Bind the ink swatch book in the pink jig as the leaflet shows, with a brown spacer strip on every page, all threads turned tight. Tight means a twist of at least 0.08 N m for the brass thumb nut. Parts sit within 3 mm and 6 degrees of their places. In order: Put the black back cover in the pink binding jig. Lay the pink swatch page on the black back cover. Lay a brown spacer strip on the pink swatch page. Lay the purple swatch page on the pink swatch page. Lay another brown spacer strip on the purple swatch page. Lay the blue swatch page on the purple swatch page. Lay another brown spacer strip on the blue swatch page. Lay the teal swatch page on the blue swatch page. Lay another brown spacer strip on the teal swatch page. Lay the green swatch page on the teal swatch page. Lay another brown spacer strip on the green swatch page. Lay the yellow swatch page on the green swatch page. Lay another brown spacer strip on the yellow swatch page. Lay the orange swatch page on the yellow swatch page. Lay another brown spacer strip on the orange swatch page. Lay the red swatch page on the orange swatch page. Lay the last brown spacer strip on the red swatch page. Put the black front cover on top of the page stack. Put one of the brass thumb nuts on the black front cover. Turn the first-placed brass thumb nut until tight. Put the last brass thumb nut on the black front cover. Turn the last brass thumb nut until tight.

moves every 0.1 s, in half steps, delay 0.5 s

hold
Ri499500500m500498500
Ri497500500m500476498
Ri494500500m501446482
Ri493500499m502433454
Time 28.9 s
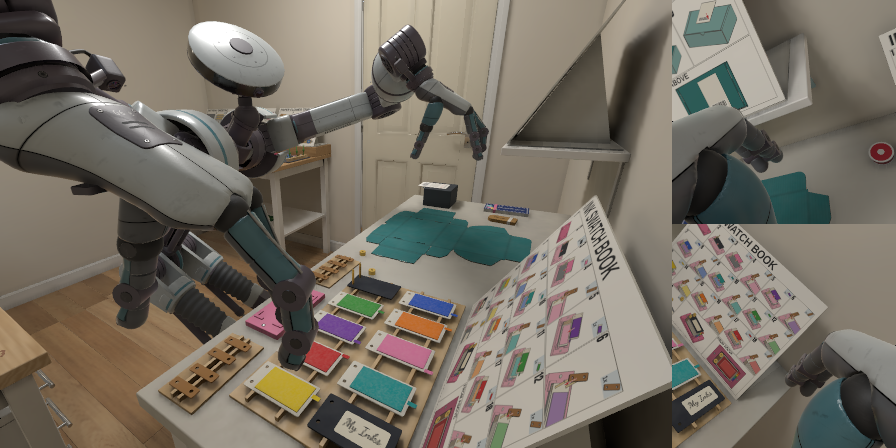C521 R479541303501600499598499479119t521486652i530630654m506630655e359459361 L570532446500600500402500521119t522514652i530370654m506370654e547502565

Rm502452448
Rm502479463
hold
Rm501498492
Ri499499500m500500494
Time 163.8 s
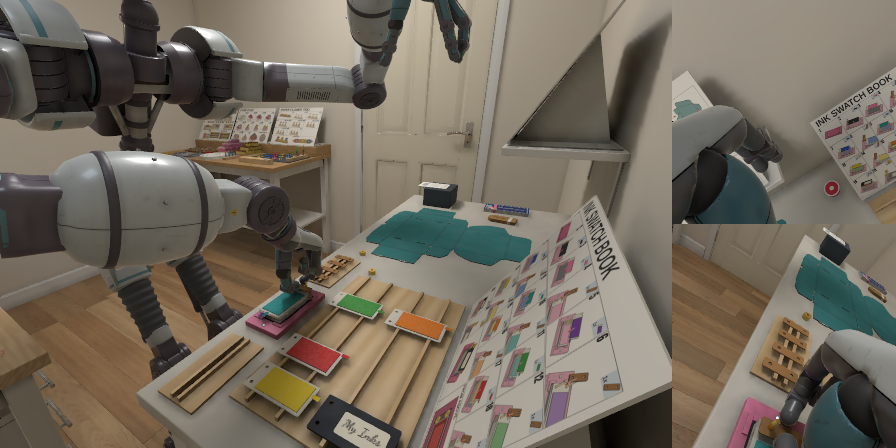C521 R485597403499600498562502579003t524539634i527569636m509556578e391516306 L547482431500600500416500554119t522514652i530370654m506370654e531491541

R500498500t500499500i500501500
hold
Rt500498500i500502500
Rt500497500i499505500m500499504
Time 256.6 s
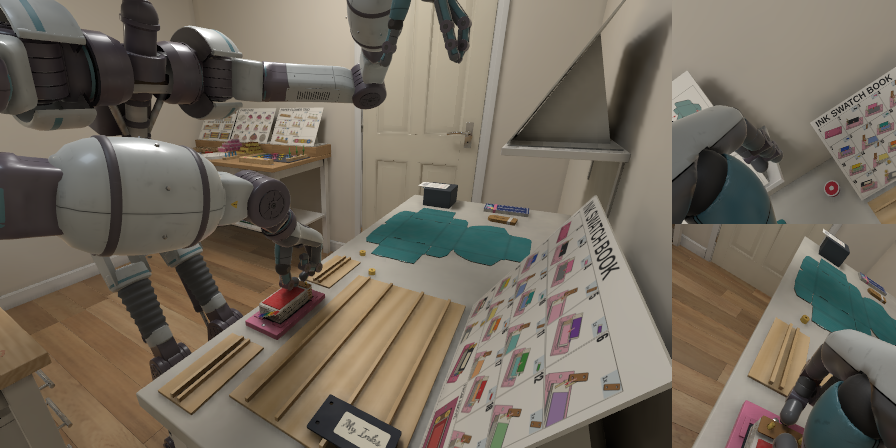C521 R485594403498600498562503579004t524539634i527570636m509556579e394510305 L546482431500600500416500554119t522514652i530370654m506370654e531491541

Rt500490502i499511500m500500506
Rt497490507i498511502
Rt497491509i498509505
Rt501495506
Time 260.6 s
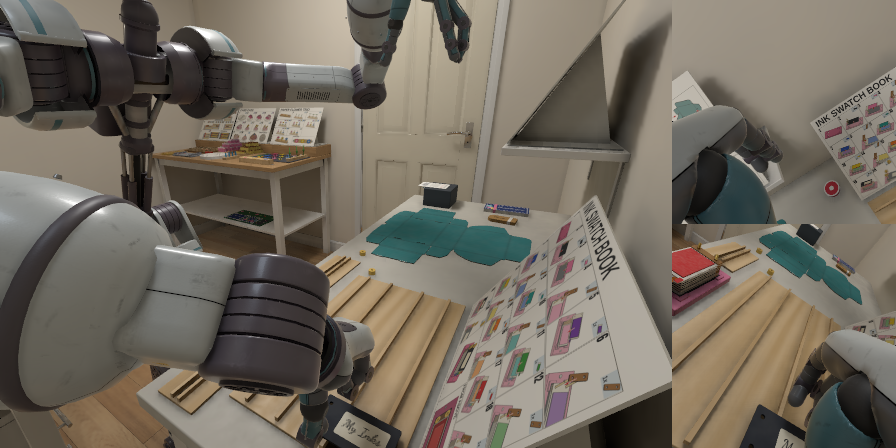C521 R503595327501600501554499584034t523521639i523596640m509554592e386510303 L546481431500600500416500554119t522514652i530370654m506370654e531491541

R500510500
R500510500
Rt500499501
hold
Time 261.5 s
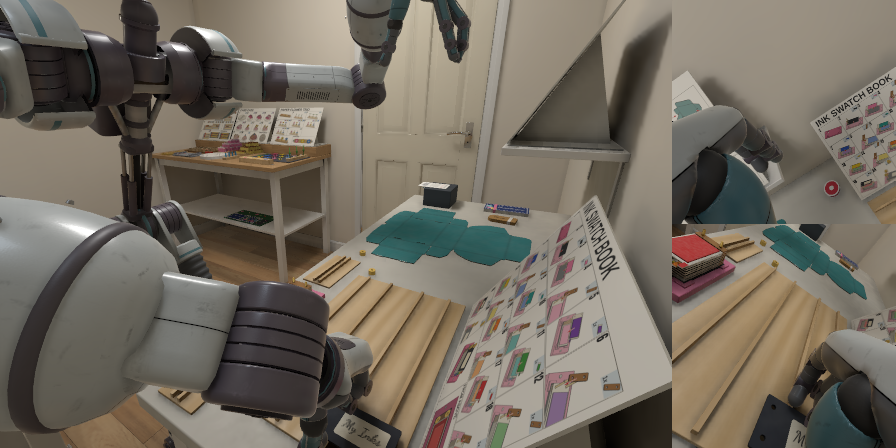C521 R503600327501600501554499584034t523521638i523596640m509554592e386513304 L546481431500600500416500554119t522514652i530370654m506370654e531491541

Rt501504498i500501501
Rt500500502i500497500
Rt499502502i500494500m500500497
Rt500504501i501492498m500499496
Rt500505500i501494498
Rt500506499i501493498m500500496
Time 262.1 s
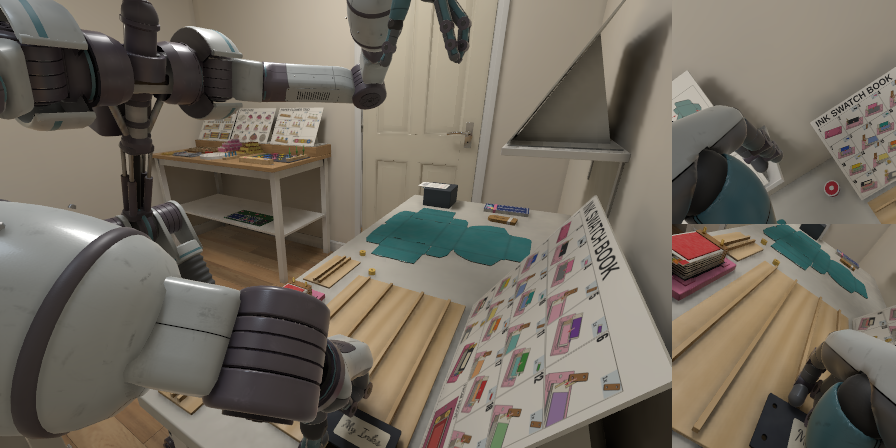C521 R503601326500600501554499584030t524524634i525594636m509554592e386514304 L546482431500600500416500554119t522514652i530370654m506370654e531491541

Rm500500496
R500506500m500500496
Rm500500496
R500502500
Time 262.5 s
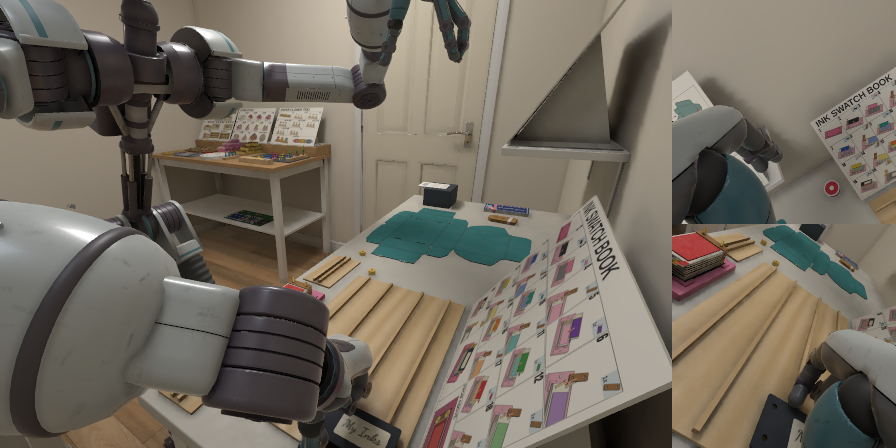C521 R503601327501600501554499584030t524523636i524593637m509554590e386514304 L546481431500600500416500554119t522514652i530370654m506370654e531491541

R500498500i501494498m500500496
R500494498
R500486500500502498500m500501497e496486496
R498466504500514500500e481472490
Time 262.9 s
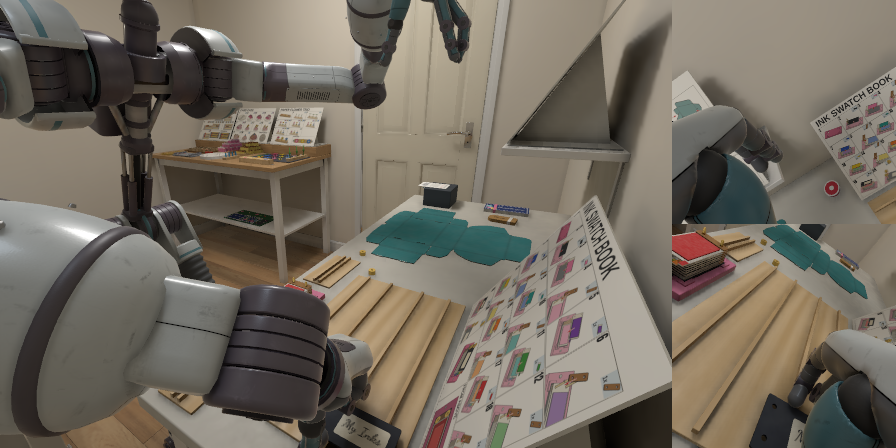C521 R503601327500600501554499584030t524523636i524593637m509554585e386514304 L546481431500600500416500554119t522514652i530370654m506370654e531491541

R495448515500530500500e464462483
R485444536500542500500m500501499
R478448558500548500500
R473466569500548500500
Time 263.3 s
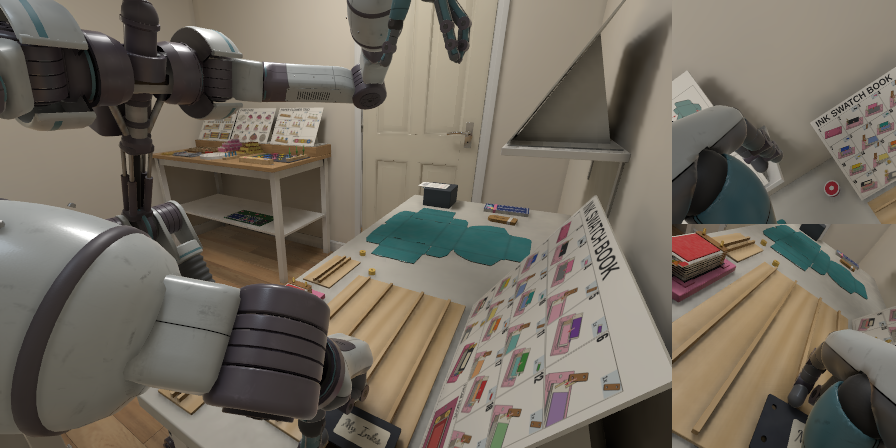C521 R503601327500600501554499584030t524523636i525593637m509554581e386514304 L547482431500600500416500554119t522514652i530370654m506370654e531491541

R473486571500544500500
R475496571502542500500e471490495
R475498571502542502500e472522501
R473502571500542502500e470552505
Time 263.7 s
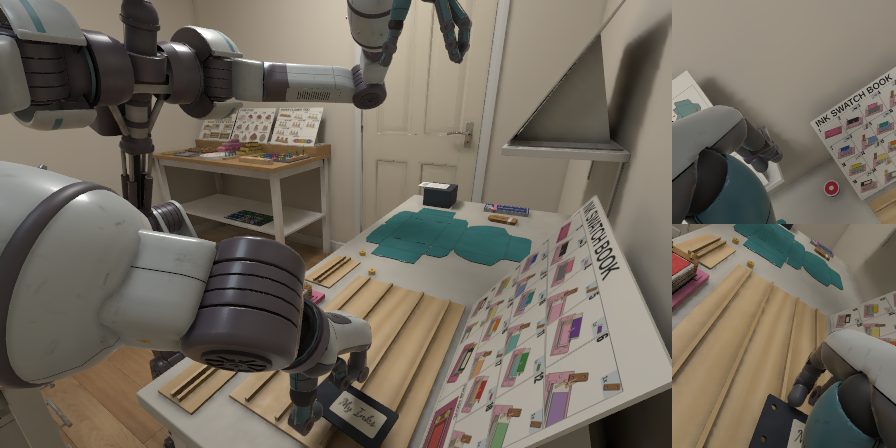C521 R502592330501600500569499573031t524523636i525593637m509555579e380506301 L547482431500600500416500554119t522514652i530370654m506370654e531491541

R471500575500544500500e473570511
R470502581500548500500e485572514
R470500585498552500500e506562516
R469500592498556500500
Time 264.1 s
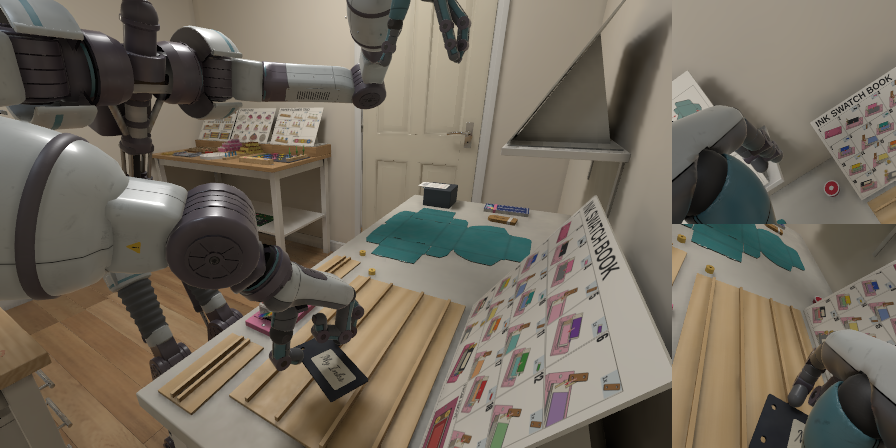C521 R497587345500600500589500546031t524523636i525593637m509556579e372500299 L546481431500600500416500554119t522514652i530370654m506370654e531491541

R467500594498556500500
R467502590498554500500
R470502581498552502500e572566537
R475504573498544502500e574558539
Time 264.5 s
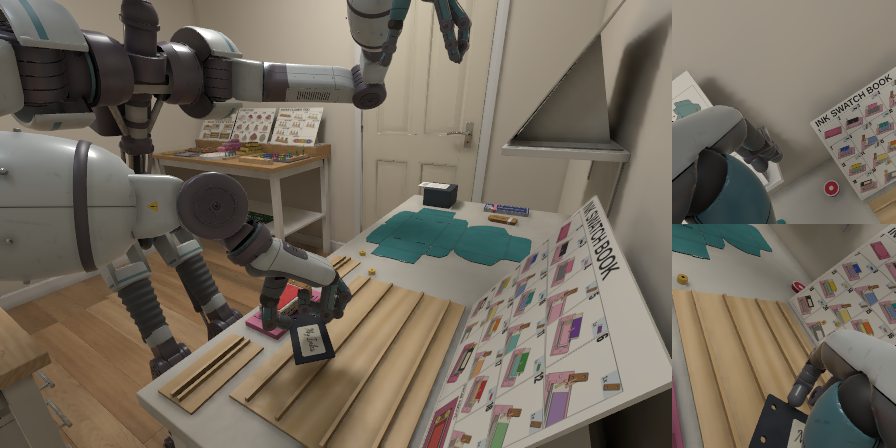C521 R491587361499600500599500515031t524523636i525593637m509556578e367512301 L546481431500600500416500554119t522514652i530370654m506370654e531491541

R480506560496536502500
R484512544496526504500
R489514527498518504500
R493512513498510504500
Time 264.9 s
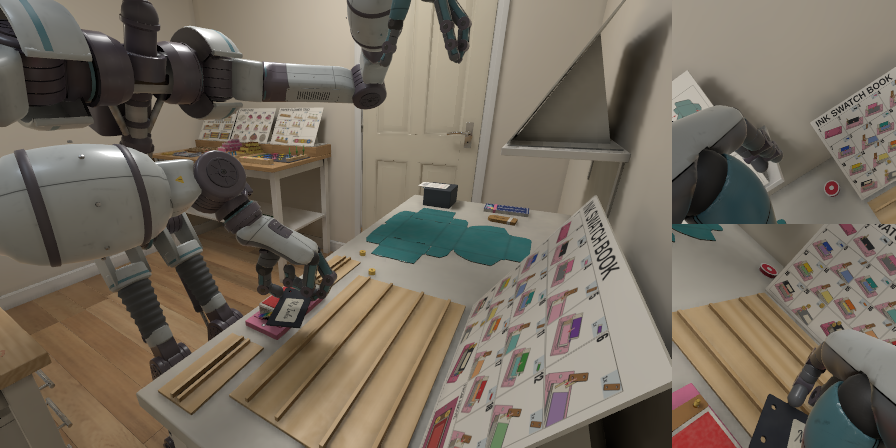C521 R484587379501600501597500475031t524523636i525593637m509556578e374526306 L546482431500600500416500554119t522514652i530370654m506370654e531491541

R497506506498504502500
hold
hold
hold
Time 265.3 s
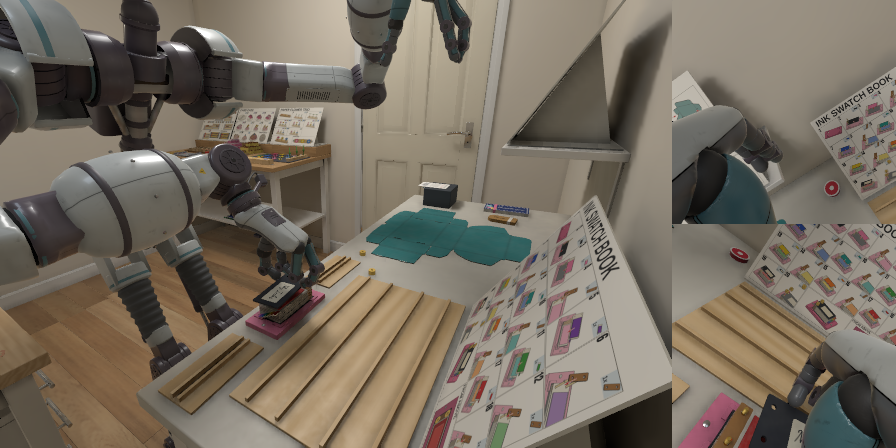C521 R480588392501600501587500450031t524523636i525593637m509556578e386537313 L547482431500600500416500554119t522514652i530370654m506370654e531491541

R507504509500504502500
R512506519500506502500
R512508521500506500500
R507508511500504500500
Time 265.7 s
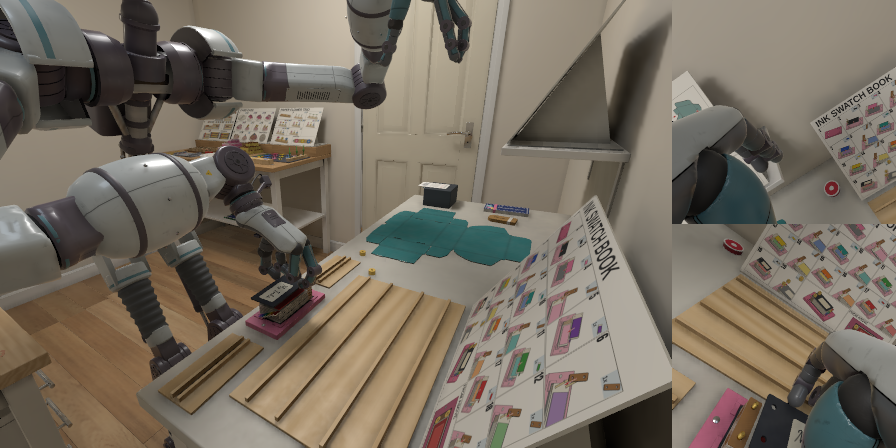C521 R479589394500600500584500446031t524523636i525593637m509556578e388540315 L546481431500600500416500554119t522514652i530370654m506370654e531491541

R503508506
R500506500
R498508500e500498498
R500510500e498498498
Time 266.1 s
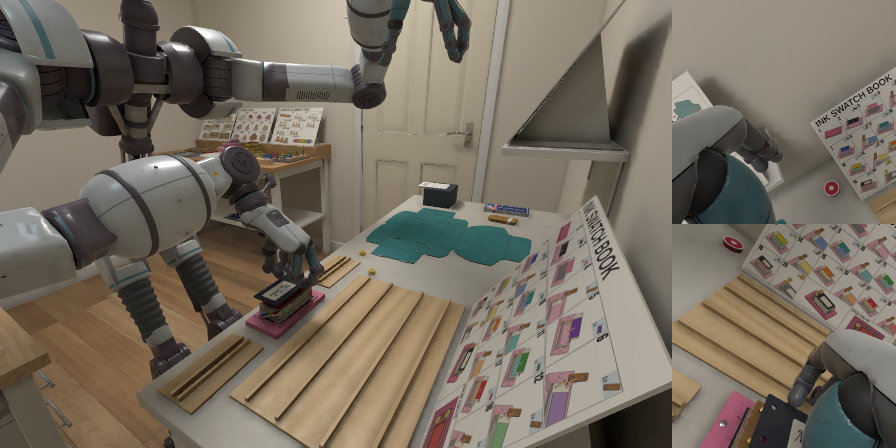C521 R480590396499600500583501444031t524523636i525593637m509556578e391541317 L546481431500600500416500554119t522514652i530370654m506370654e531491541

Re498500498
R500502500
Rt501506498i500495499
hold
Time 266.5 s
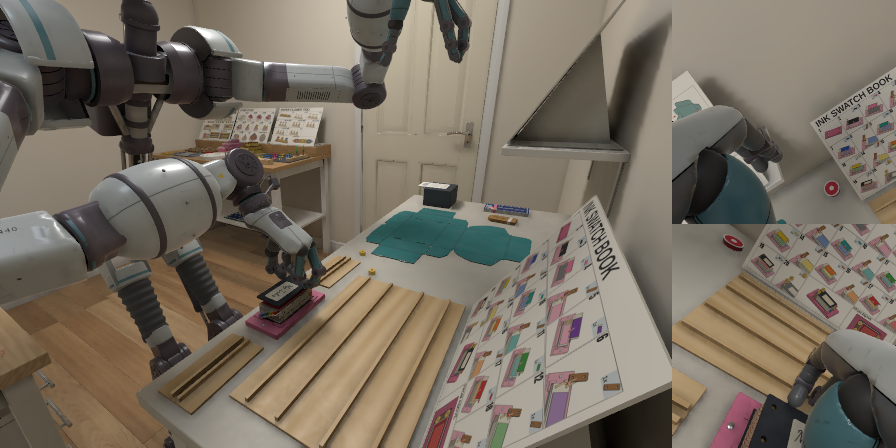C521 R481592397499600500582501443031t524523636i525593637m509556578e393543319 L546481431500600500416500554119t522514652i530370654m506370654e531491541

hold
R500504500502500500500
R500506500
R500506498
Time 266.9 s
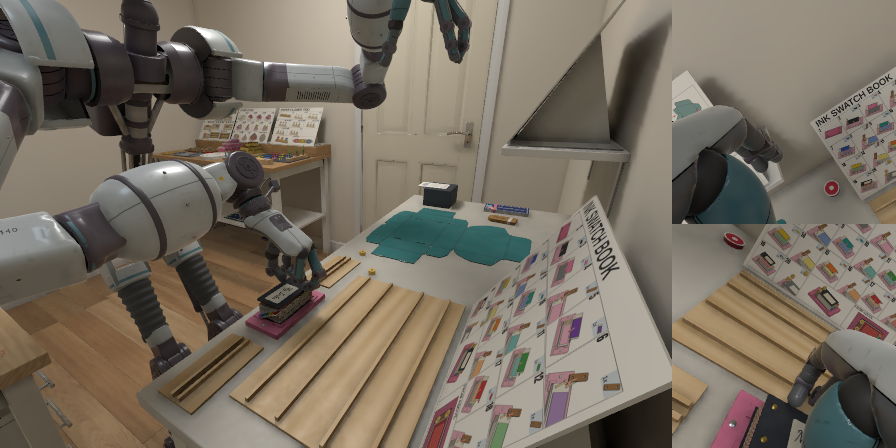C521 R481593398499600500582501443031t524523636i525593637m509556578e393543318 L547482431500600500416500554119t522514652i530370654m506370654e531491541

R500506500
hold
hold
R500504500500500500500
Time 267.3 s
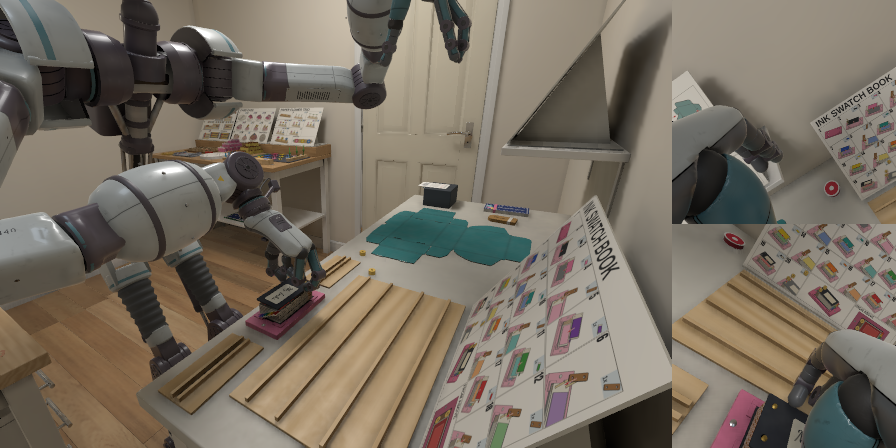C521 R481593398499600501582501443031t524523636i524593637m509556578e392543318 L546481431500600500416500554119t522514652i530370654m506370654e531491541

hold
hold
hold
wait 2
R502504500
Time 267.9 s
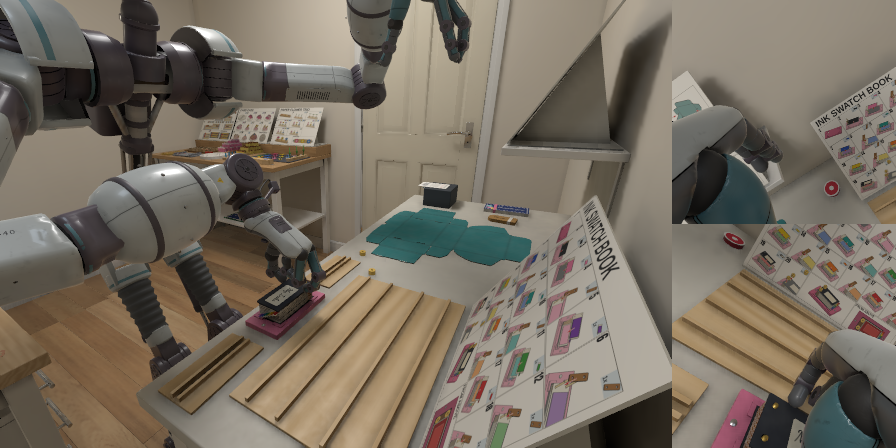C521 R481594397500600501582501443031t524523636i524593637m509556578e392544318 L546482431500600500416500554119t522514652i530370654m506370654e531491541

R500504502
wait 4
R500504498
hold
hold
hold
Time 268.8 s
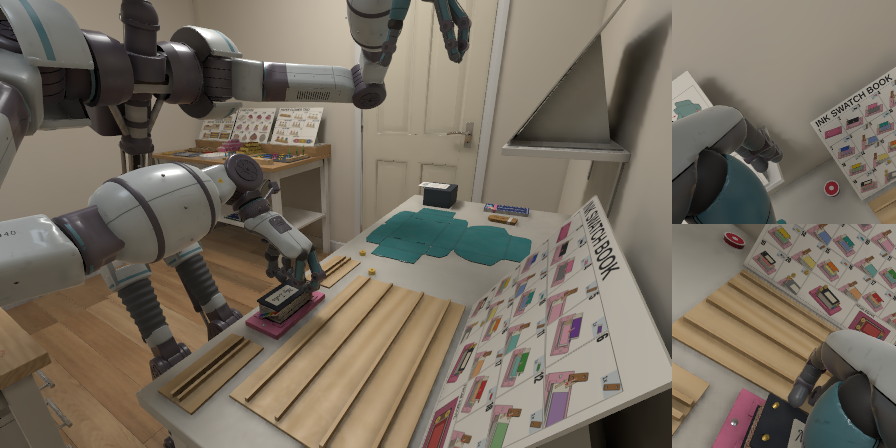C521 R481594398499600501582501443031t524523635i524593637m509556578e392544319 L546481431500600500416500554119t522514652i530370654m506370654e531491541

R500504498498498500500t499506499
hold
R502504498500500498500
R502504500
R502504502500500500500
hold
R500502502
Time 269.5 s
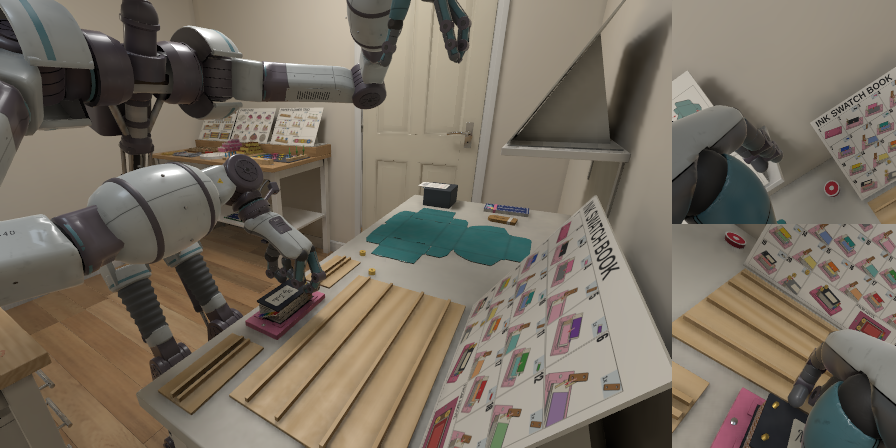C521 R481594397499600500582501443031t524523635i524593637m509556578e392544318 L546481431500600500416500554119t522514652i530370654m506370654e531491541

R498502502
hold
R498502500
hold
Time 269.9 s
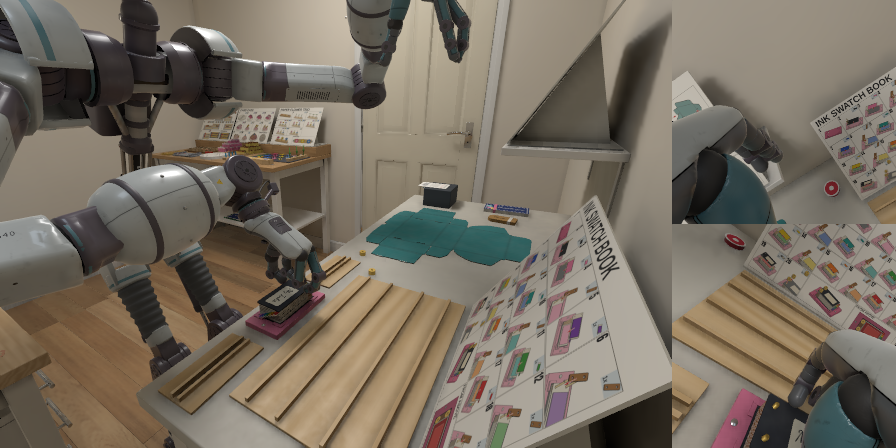C521 R481594398500600500582500443031t523523635i524593637m509556578e392544319 L546481431500600500416500554119t522514652i530370654m506370654e531491541

R500502500
hold
hold
hold
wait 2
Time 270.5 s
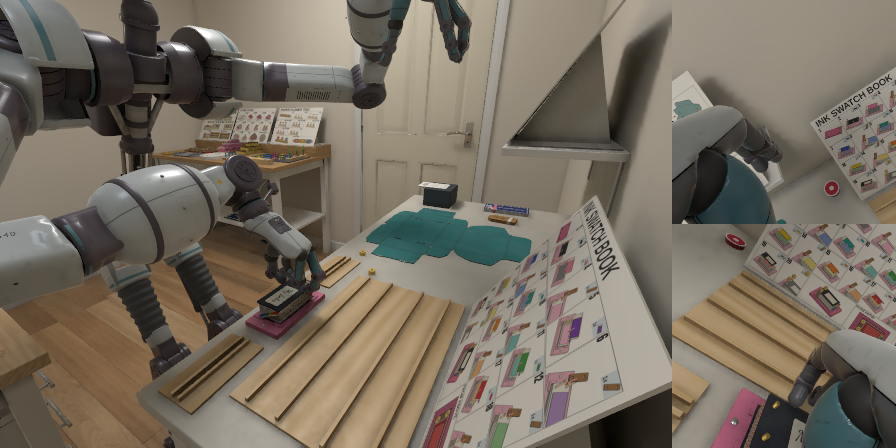C521 R481594398500600500582500443031t523523635i524593637m509556578e392544319 L546481431500600500416500554119t522514652i530370654m506370654e531491541

R500502498502502502500
R500502496
hold
R502504500
hold
R502502502
R500502502
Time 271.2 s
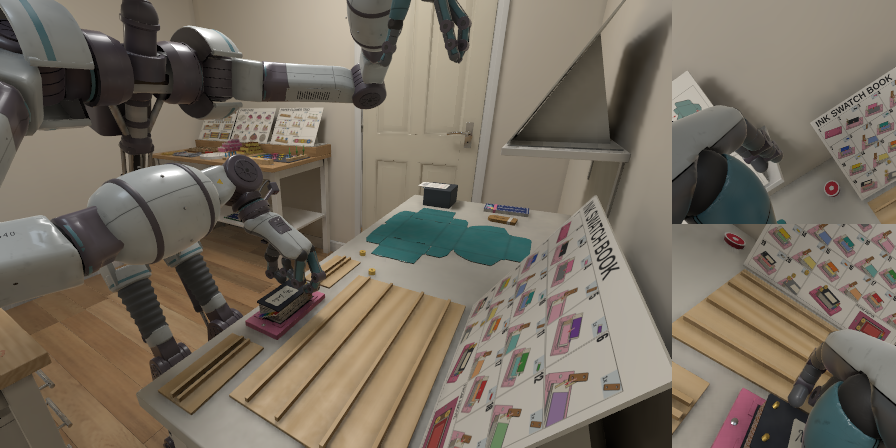C521 R481594397500600501582501443031t523523635i524593637m509556578e391544319 L546481431500600500416500554119t522514652i530370654m506370654e531491541

R498502502
hold
R498504500
hold
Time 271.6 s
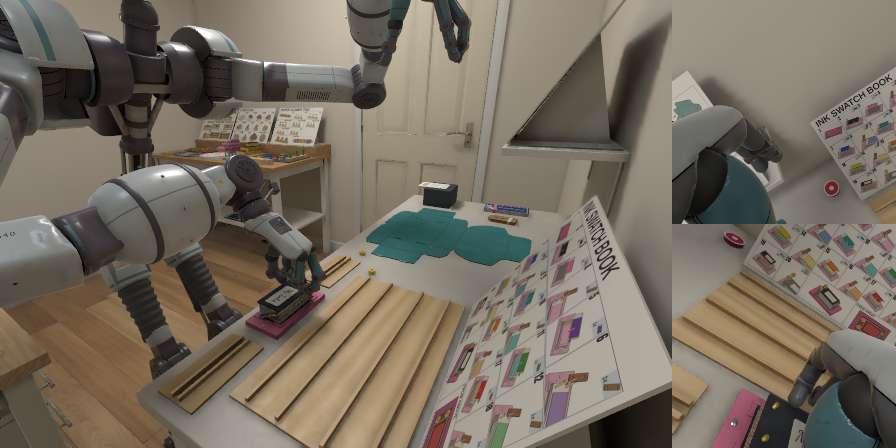C521 R481594398500600501582501443031t523523635i524593637m509556578e391544319 L546481431500600500416500554119t522514652i530370654m506370654e531491541

R500502498
hold
hold
hold
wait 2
